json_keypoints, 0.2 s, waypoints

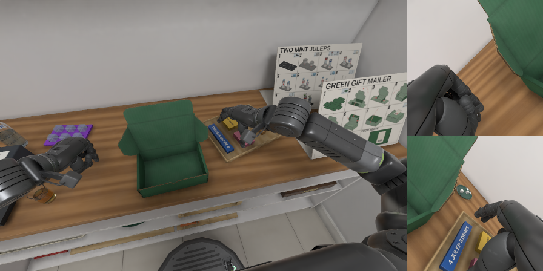R 435 -191 956, 19 8 -98, 90 39 20, 96, tips 15 -13 123, 24 106 124, 6 107 125, -10 41 66, -21 39 60. L 421 251 940, 25 -7 -97, -93 25 -26, 0, tips 21 -44 80, 18 -48 124, 6 -44 74, -10 -40 66, -22 -39 60. Base. Head -12 48. Camera 86 -16 1384, 63 -14 -77, -21 -98 1
{"right": {"points": [412.5, -200.7, 1073.1, 382.7, -213.4, 943.8, 486.8, -167.9, 967.4], "thumb": [14.9, -12.7, 122.8], "index": [23.9, 105.8, 124.1], "middle": [6.1, 106.5, 125.0], "ring": [-9.9, 40.6, 66.2], "little": [-21.3, 38.7, 60.2]}, "left": {"points": [390.9, 259.2, 1056.2, 411.9, 253.8, 937.8, 430.6, 248.7, 943.0], "thumb": [21.4, -44.3, 80.1], "index": [17.6, -47.5, 124.5], "middle": [5.8, -43.9, 74.3], "ring": [-9.9, -40.3, 65.9], "little": [-22.3, -38.6, 60.1]}, "base": [0.0, 0.0, 0.000], "head": [-0.207, 0.838]}

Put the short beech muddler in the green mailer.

{"right": {"points": [416.9, -207.0, 1070.6, 388.1, -216.1, 941.5, 492.2, -179.1, 965.0], "thumb": [14.9, -6.7, 123.8], "index": [23.9, 95.8, 125.1], "middle": [6.1, 99.5, 124.9], "ring": [-9.8, 40.4, 66.8], "little": [-20.9, 38.7, 60.1]}, "left": {"points": [390.2, 259.5, 1056.4, 411.3, 254.0, 938.0, 429.9, 249.0, 943.2], "thumb": [21.4, -44.5, 80.1], "index": [16.8, -48.4, 124.3], "middle": [5.8, -43.9, 74.2], "ring": [-9.9, -40.3, 65.8], "little": [-22.4, -38.2, 60.5]}, "base": [-0.3, 0.2, 0.000]}
